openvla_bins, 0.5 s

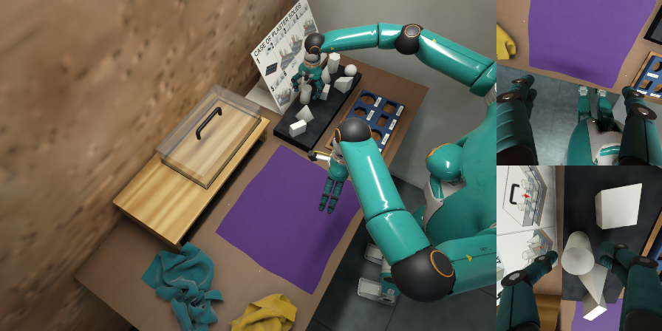R 235 -299 1358, 2 52 86, 91 35 -24, 64, tips 0 -42 146, 12 40 147, -12 40 147. L 232 51 920, 3 50 86, 35 -81 46, 126, tips 0 75 145, 12 -74 147, -12 -74 147. Base. Camera 1121, -4 -51 -86

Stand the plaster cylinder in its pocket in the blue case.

128 129 131 128 128 128 115 128 131 128 128 124 128 128 124 128 126 133 126 128 128 128 255 128 128 128 128 128 128 128 128 128 128 128 128
